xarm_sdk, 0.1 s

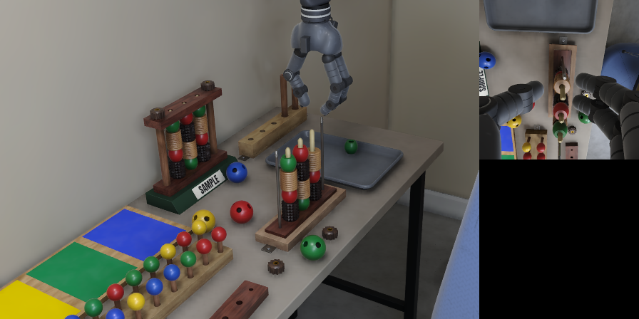R 619 -156 248, 1 0 -100, -99 -12 -1, 37, tips 0 -31 177, 15 30 178, -15 29 179. Base. Camera -247 945 840, 63 -62 -46, -73 -68 -7
arm.set_servo_cartesian([618.9, -155.6, 247.8, -179.6, 0.1, -83.0])
arm.set_gripper_position(208)
arm.move_thumb(0.0, -30.7, 176.5)
arm.move_index(15.2, 29.5, 178.1)
arm.move_middle(-15.2, 28.9, 178.6)
base.move(0.0, 0.0, 0.0)

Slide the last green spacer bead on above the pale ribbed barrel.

arm.set_servo_cartesian([635.7, -206.0, 237.0, -179.6, 0.1, -84.6])
arm.set_gripper_position(209)
arm.move_thumb(0.0, -30.4, 176.4)
arm.move_index(15.2, 29.7, 178.0)
arm.move_middle(-15.2, 29.0, 178.6)
base.move(0.0, 0.1, 0.0)
